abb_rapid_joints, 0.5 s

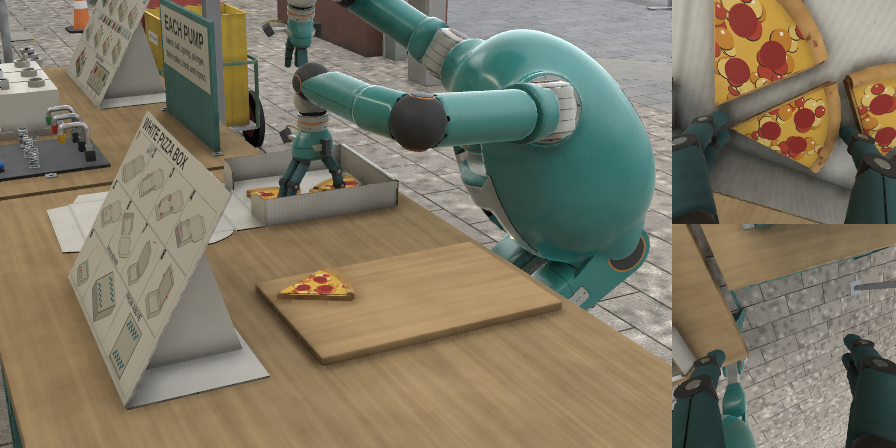R joints 146 88 -86 115 -71 112 -30, 438 -307 171, -1 -28 -96, -6 -96 28, 126, tips 0 -75 145, 12 73 147, -12 74 147. L joints 120 57 -74 104 -83 91 -76, 503 86 17, 1 0 -100, -87 -49 0, 123, tips 0 71 145, 12 -69 146, -12 -69 146. Torso joints 304. Base. Camera 907 1736 647, -24 -90 -37, -96 26 0
T_ROB_R: MoveAbsJ [146.3,87.8,-86.4,114.7,-70.7,112.3,-29.9], vmax, fine, tool0;
T_ROB_R: g_MoveTo 126.1;
T_ROB_R: Set_thumb [0.0,-75.1,145.2];
T_ROB_R: Set_index [11.5,73.4,147.0];
T_ROB_R: Set_middle [-11.5,74.0,147.0];
T_ROB_L: MoveAbsJ [120.0,56.5,-73.7,104.3,-83.5,90.8,-75.8], vmax, fine, tool0;
T_ROB_L: g_MoveTo 123.1;
T_ROB_L: Set_thumb [0.0,71.1,144.5];
T_ROB_L: Set_index [11.5,-69.1,145.9];
T_ROB_L: Set_middle [-11.5,-69.3,145.6];
Set_torso [303.9];
Set_base [0.0,0.0,0.0];

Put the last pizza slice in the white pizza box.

T_ROB_R: g_MoveTo 125.8;
T_ROB_R: Set_index [11.5,73.5,146.9];
T_ROB_R: Set_middle [-11.5,73.2,147.1];
T_ROB_L: MoveAbsJ [125.4,56.9,-70.1,101.6,-78.0,96.9,-76.7], vmax, fine, tool0;
T_ROB_L: g_MoveTo 100.0;
T_ROB_L: Set_thumb [0.0,57.5,147.8];
T_ROB_L: Set_index [11.5,-58.3,148.6];
T_ROB_L: Set_middle [-11.5,-61.3,148.6];
Set_base [-0.1,-0.2,0.0];
